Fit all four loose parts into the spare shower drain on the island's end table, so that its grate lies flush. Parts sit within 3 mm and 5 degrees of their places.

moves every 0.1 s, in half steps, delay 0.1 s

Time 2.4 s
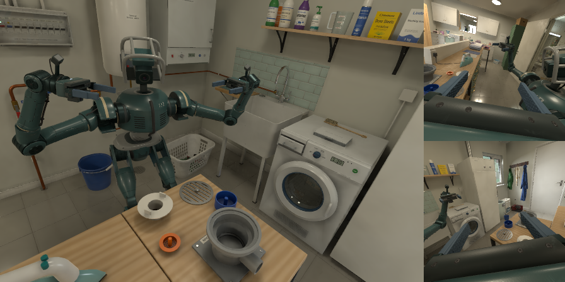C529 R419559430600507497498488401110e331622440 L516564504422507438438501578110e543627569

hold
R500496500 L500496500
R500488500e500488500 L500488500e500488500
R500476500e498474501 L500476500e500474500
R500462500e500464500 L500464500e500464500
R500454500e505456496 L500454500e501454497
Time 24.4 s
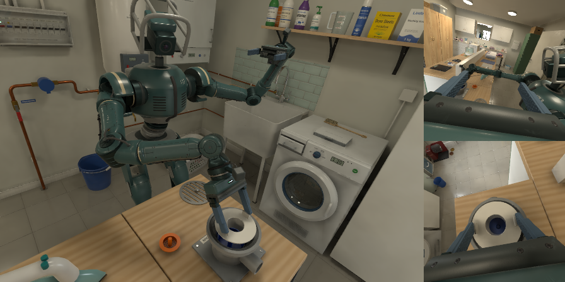C529 R531613355541581458428500430089e437590391 L550521482432507427427501568110e567585551

hold
R500504500
R498510501497500499500
R499518503
R499524503
R498528501
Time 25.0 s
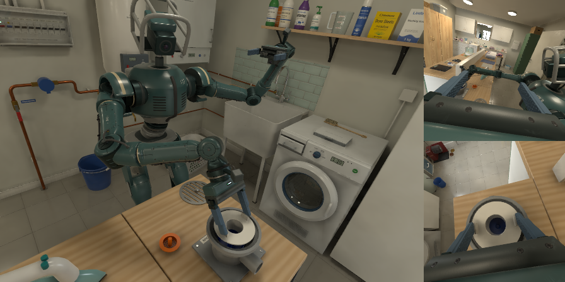C529 R531615355541580457428500431089e436591391 L550521482432507427427501568110e567585551

R498528501
R500526500
R500534500
R498544501
R498546501
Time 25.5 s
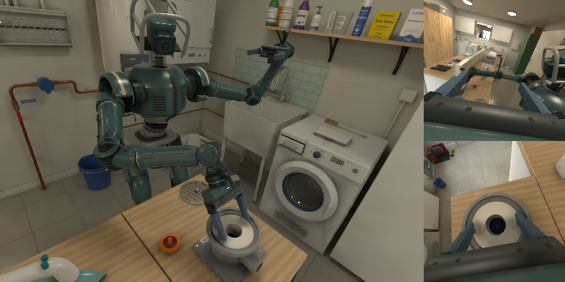C529 R531620355542579457428500430089e435594391 L550521482432507427427501568110e567585551

R498544501
R498544501
R498538501
R498542501
hold
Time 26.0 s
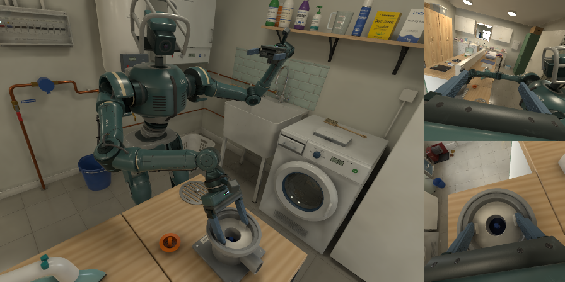C529 R531623355543579456428500430089e434596392 L550521483432507427427501568110e567585551

hold
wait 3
R498532501
R498522501
R498514501
R498506501504500505510
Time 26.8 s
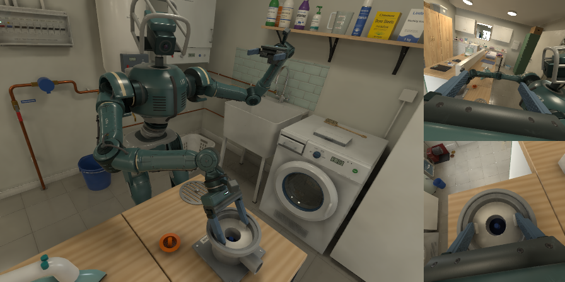C529 R531623355543579456428500430089e434596392 L550521482432507427427501568110e567585551

R498504501504500505505
hold
hold
hold
hold
R500490500
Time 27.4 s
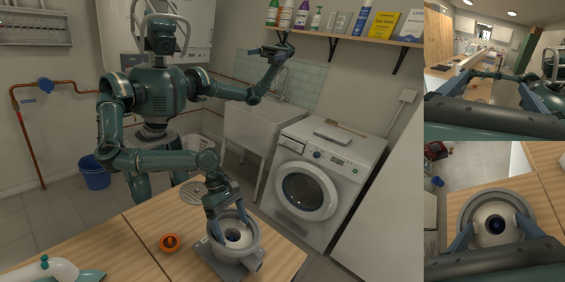C529 R531624356541580457428500430093e434596392 L550521482432507427427501568110e567585551

R498480501
R489460499499498498500
R472444503
R439456508500496500500
R417474510499492498482
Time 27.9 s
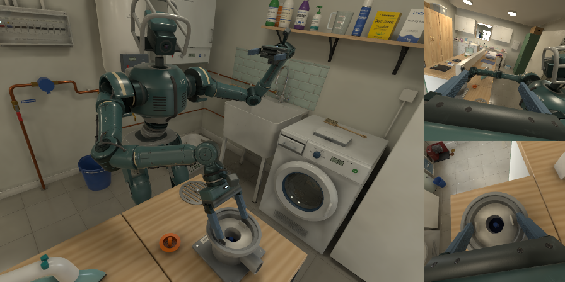C529 R528617356542580457429500430094e432593390 L550521482432507427427501568110e567584551

R400486511497490499500
R394498513497490499463
R395514515499492498500
R397532514499492498461
R401546513499490496500
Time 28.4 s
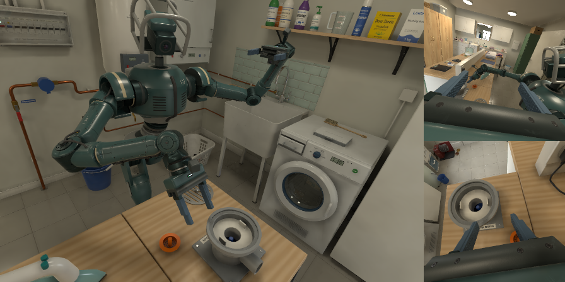C529 R503614359547578459434500425065e405594387 L550521482432507427427501568110e567585551

R406554511497490497474
R424554507497490499500
R446552504499490498500
R474540498
R494528494500496500500
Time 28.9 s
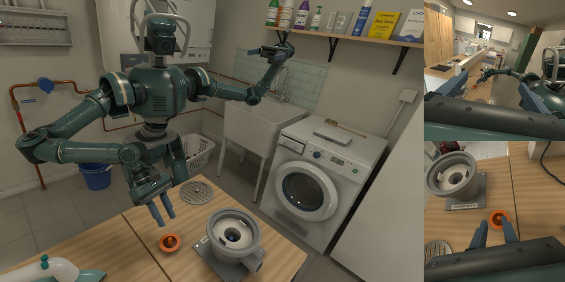C529 R482627361553576462441500419030e378593393 L550521482432507427427501568110e567585551

R502514495
R501506497
hold
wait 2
R503506497
R508514493
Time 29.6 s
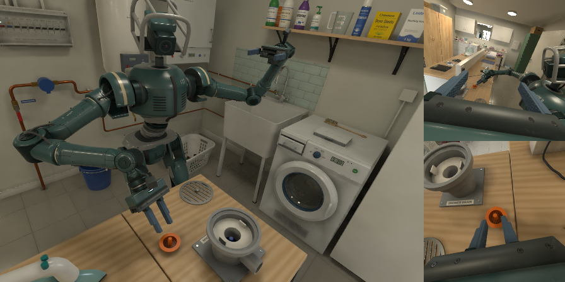C529 R481631360553576463442500418030e377594393 L550521482432507427427501568110e567585551

R515524488497500499500
R518530485
R518530485
R514524487e518508496
R511518490
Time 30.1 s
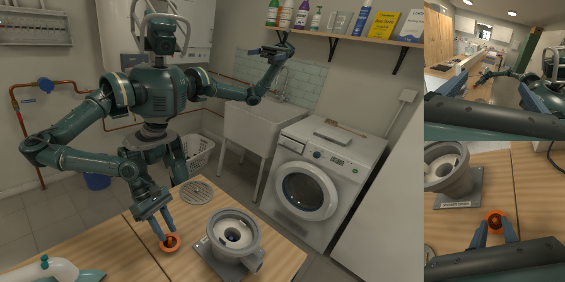C529 R485636357554575462442500418030e381597393 L550521482432507427427501568110e567585551

R509510495
hold
hold
R500500500500502500479
hold
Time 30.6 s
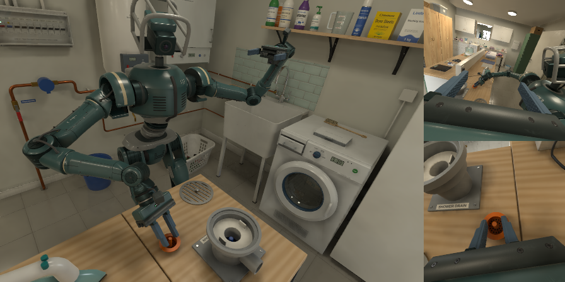C529 R487639356554575462442500418030e383598392 L550521482432507427427501568110e567585551

R500500500
hold
R498500501500500500496
hold
R500500500
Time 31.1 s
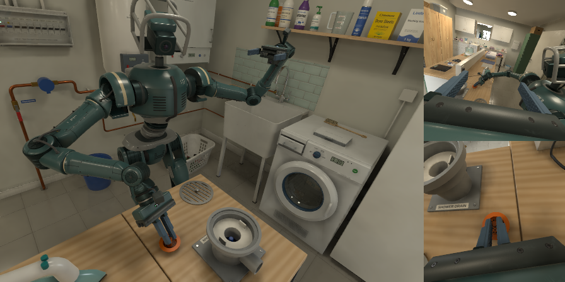C529 R487639356553575461442500419011e383598392 L550521482432507427427501568110e567585551

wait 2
R502490499500500500505
R504476499
R513452500
R523432500
R535416498
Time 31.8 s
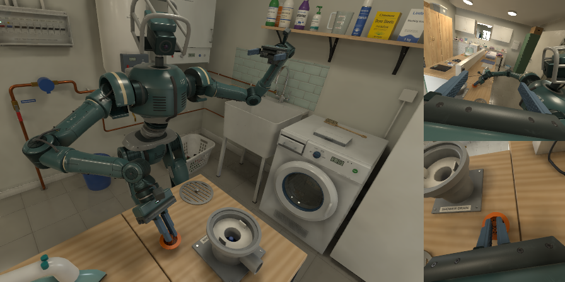C529 R488634356553575461442500419011e384597392 L550521482432507427427501568110e567585551

R544410500
R552412499
R559422499
R572448501
R587476500500502500500
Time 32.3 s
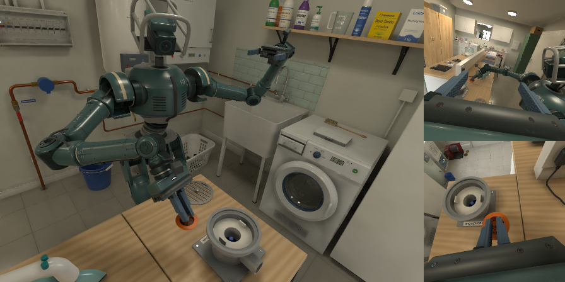C529 R500612355553575461442499419011e398593387 L550521482432507427427501568110e567585551

R599498500
R601508499
R593516500
R578520501
R551522501
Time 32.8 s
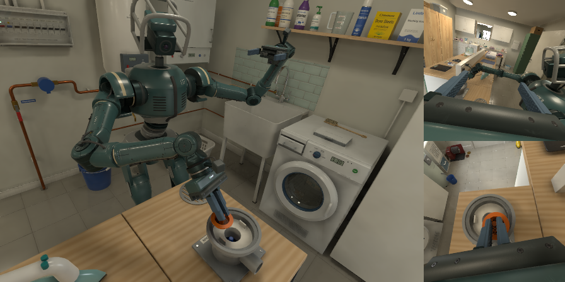C529 R524610356553576461441499419011e423593388 L550521482432507427427501568110e567585551

R527518499
R508512499
hold
hold
hold
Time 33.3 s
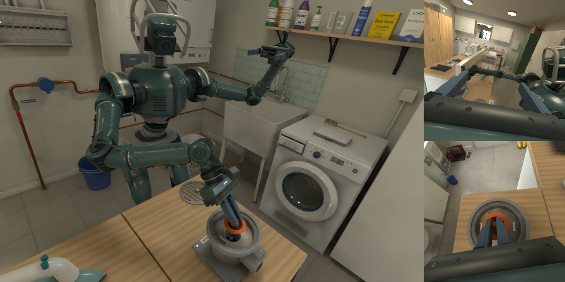C529 R531614356553575461441499419011e430594390 L550521482432507427427501568110e567585551

hold
R499506498
R499512498502502499500
R499520498
R500526500
R498530501
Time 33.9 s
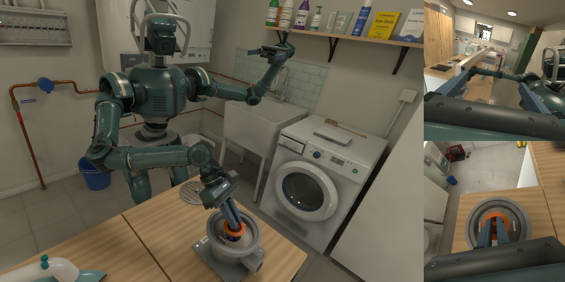C529 R531617355553575461440500420011e430595390 L550521482432507427427501568110e567585551

R498528501
R500524500
R500520500
R500514500
R500510500
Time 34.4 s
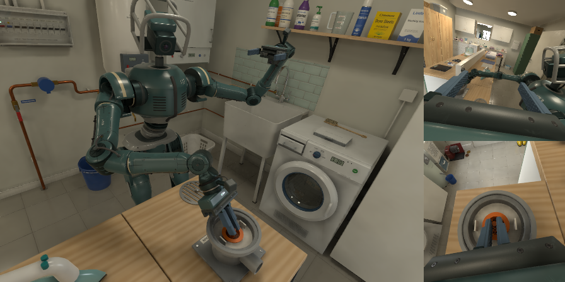C529 R531623356553575461440500420011e429598391 L550521482432507427427501568110e567585551

hold
hold
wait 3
R500502500500500500515
hold
hold
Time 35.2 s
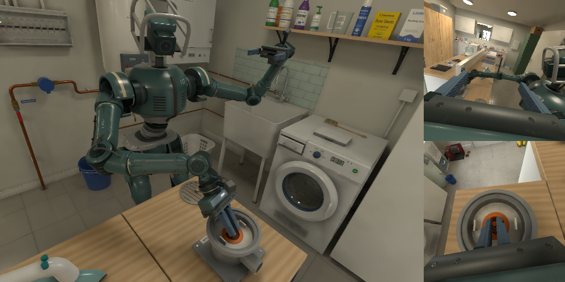C529 R531624356553575461440500420016e429598391 L550521482432507427427501568110e567585551

hold
hold
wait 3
R500492500
R499482503
R494464508
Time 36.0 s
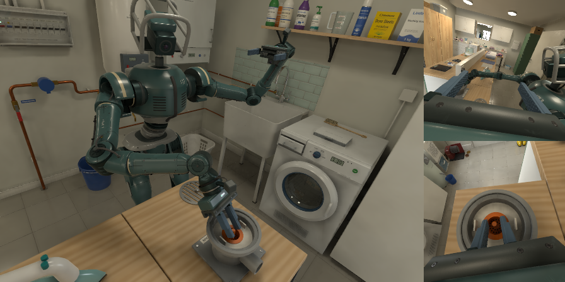C529 R531623356553575461440500420026e429598391 L550521482432507427427501568110e567585551

R489454518500498500500
R476456542501494502500
R464468567501492502508e462490488
R452482582501490502500
R448496588503488501500
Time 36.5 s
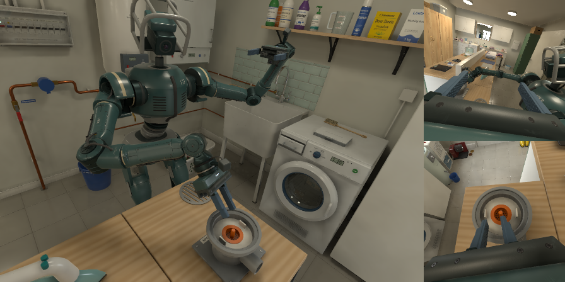C529 R525613366554575463444499417032e424595389 L550521482432507427427501568110e567585551

R448512590503488501500
R448522590501488502500
R449532591501488504500
R448536590503488503500
R448536590503488503500
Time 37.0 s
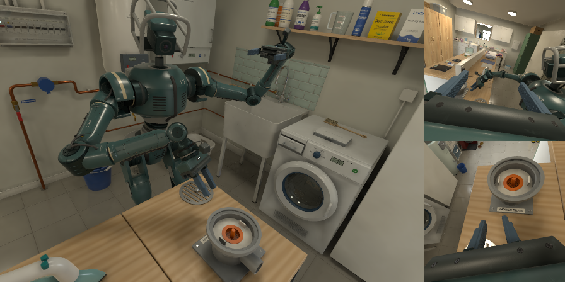C529 R511618389557576469453499412034e411598388 L550521482432507427427501568110e567585551

R448536590501488502500
R448536590501488502500
R451536586503488503500
R463536572503488503500
R478538554501490502500e490514508
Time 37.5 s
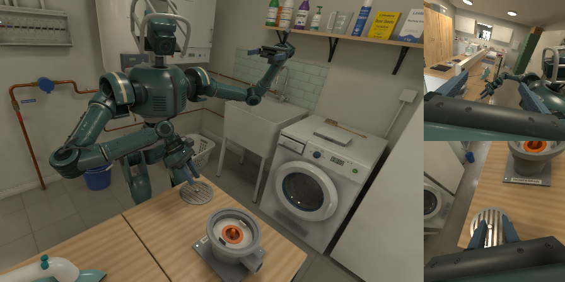C529 R498627412558578476463500407034e402603390 L550521482432507427427501568110e567585551

R495532529501492502500
R504524511
R505514502
R503504501500498500500
hold
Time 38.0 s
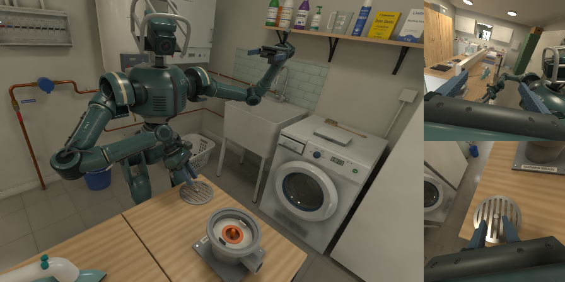C529 R497633418559578480467500405034e401606392 L550521482432507427427501568110e567585551

hold
hold
R505506496
R508512493
R514522491
R518528490
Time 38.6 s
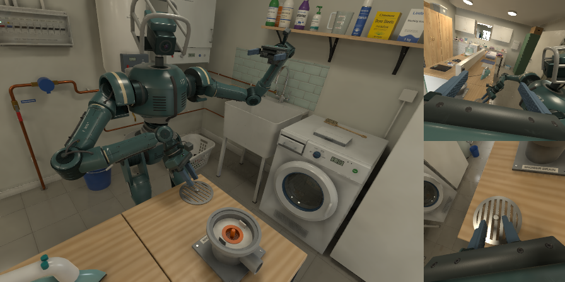C529 R498635417559578480468500405034e401607392 L550521482432507427427501568110e567585551

R518530492
R516526492
R511518496
R508510497
R504504499
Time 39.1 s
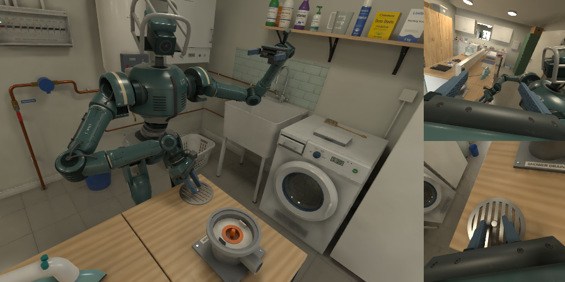C529 R502641414559579480468500405034e402610393 L550521482432507427427501568110e567585551

hold
hold
R500500500500500500466
hold
hold
hold
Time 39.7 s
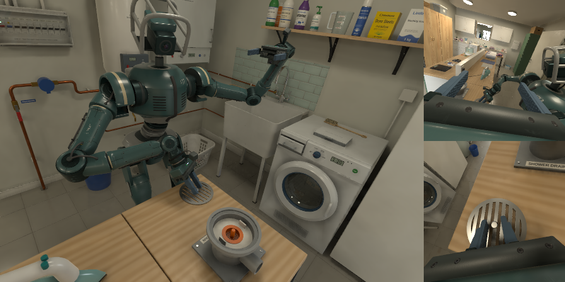C529 R503642414559578480468500405024e403610393 L550521482432507427427501568110e567585551

hold
hold
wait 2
R501490497
R502476495
R511454482500502500500
